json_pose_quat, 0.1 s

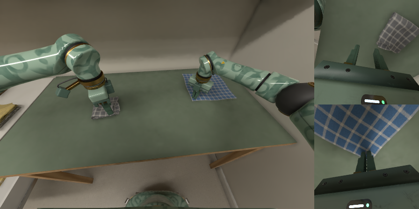R 622 -219 814, 1 1 -100, -64 -77 -1, 4. L 456 194 921, -1 -1 -100, 90 43 -1, 40. Base. Head 0 50. Camera 194 0 1252, 64 0 -77, 0 -100 0
{"right": {"position": [0.622, -0.219, 0.814], "rotation": [0.007, -0.941, 0.338, -0.002], "gripper": 0.004}, "left": {"position": [0.456, 0.194, 0.921], "rotation": [0.002, -0.535, -0.845, 0.004], "gripper": 0.040}, "base": [0.000, 0.000, 0.000], "head": [0.000, 0.874]}

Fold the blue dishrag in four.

{"right": {"position": [0.603, -0.204, 0.811], "rotation": [0.005, -0.940, 0.342, 0.002], "gripper": 0.007}}
